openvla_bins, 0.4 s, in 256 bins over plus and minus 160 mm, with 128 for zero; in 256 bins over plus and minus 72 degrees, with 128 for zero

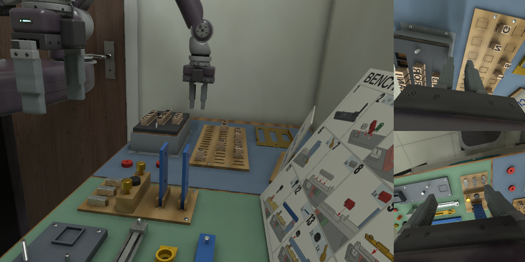R -215 -51 431, -5 95 30, 14 -29 95, 94. L 2 -84 897, -6 95 30, 99 9 -11, 24. Base. Camera 292, 5 -95 -30

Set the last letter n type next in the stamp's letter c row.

128 128 128 128 128 128 255 187 151 151 128 128 128 65 128 128 128
